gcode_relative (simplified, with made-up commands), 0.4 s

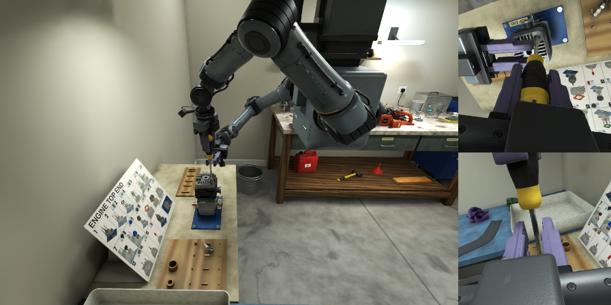R 434 24 307, 17 98 0, 98 -17 0, 20. L 439 49 391, -5 -14 -99, 45 88 -15, 30. Base. Camera 354 832 772, 1 -89 -46, -100 -1 0

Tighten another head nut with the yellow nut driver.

T2 G91 G1 X-0.9 Y-9.7 Z0.5 A4.6 B-5.0 C-43.7 S21.2
